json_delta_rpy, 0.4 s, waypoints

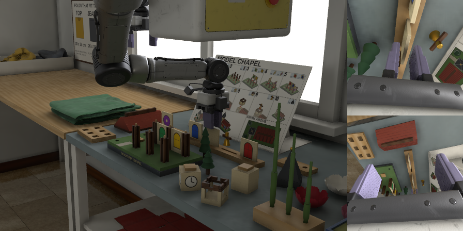R 640 -200 309, 0 0 -100, 0 -100 0, 94. L 224 -190 87, 0 0 -100, 0 -100 0, 20. Base. Camera -730 705 459, 76 -59 -26, -61 -79 1

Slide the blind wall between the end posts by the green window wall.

{"right": {"position": {"x": 0.1, "y": 0.2, "z": 0.2}}, "left": {"position": {"x": 0.2, "y": 0.0, "z": -36.7}}, "base": {"forward": 0.2, "left": 0.0, "turn_left": 0.0}}
